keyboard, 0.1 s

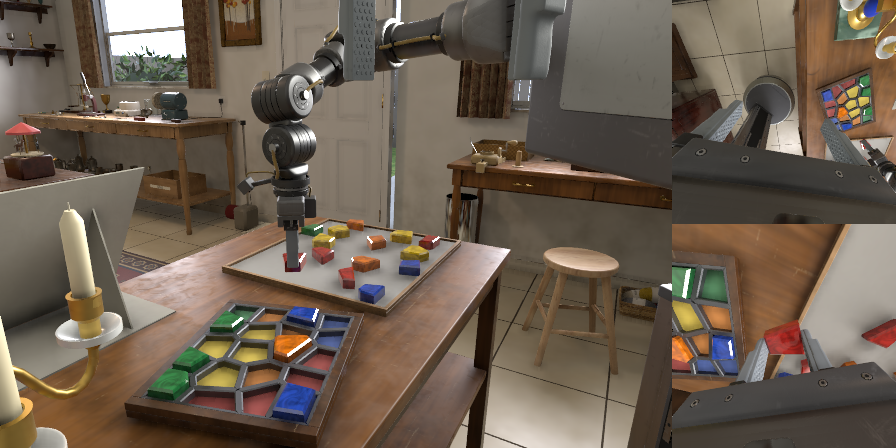R -82 317 834, 0 100 0, -7 0 100, 46. L 54 -12 285, 0 100 0, -64 0 77, 110. Base. Camera 406, 0 29 96, 100 0 0

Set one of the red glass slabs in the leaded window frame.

R> d3 s13 q8 x10
